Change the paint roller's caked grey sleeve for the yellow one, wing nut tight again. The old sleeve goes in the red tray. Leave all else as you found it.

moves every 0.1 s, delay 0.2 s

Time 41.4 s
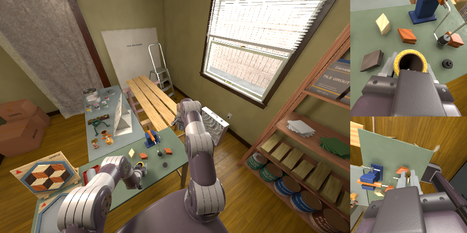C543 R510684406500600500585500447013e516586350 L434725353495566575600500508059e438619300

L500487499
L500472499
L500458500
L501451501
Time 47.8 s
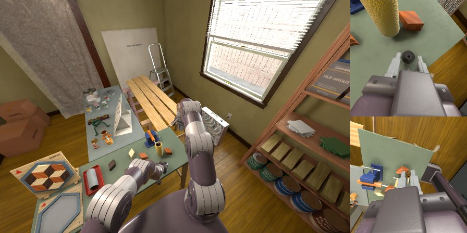C543 R510684406500600500585500447013e516586350 L477736362516575564597500475039e461629300

L502506505
L501501502501500500500
hold
L500499499
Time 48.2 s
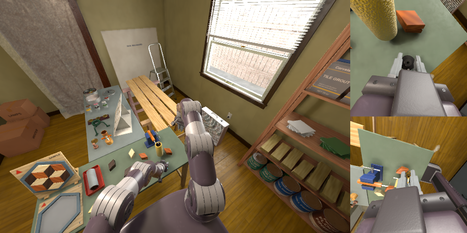C543 R510684406500600500585500447013e516586350 L478740366517575564597500475033e461634300

L499499498500500500467
hold
hold
L500499499
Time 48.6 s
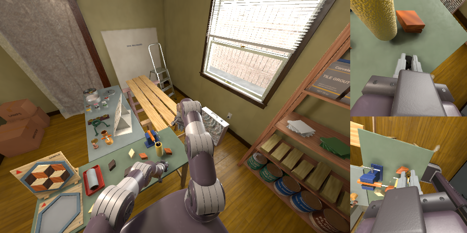C543 R510684406500600500585500447013e516586350 L478740366517575564597500475018e461634300

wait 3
L500486499
L500473499
L499461500
L499454500
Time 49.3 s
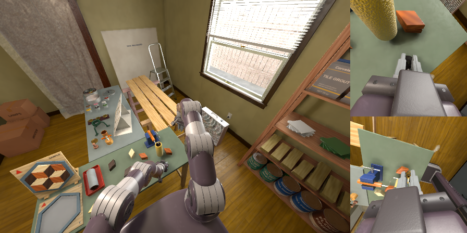C543 R510684406500600500585500447013e516586350 L478736366517575564597500475018e461628300

L498450502
L498449503500499500500
L497449504
L498449504500499500500
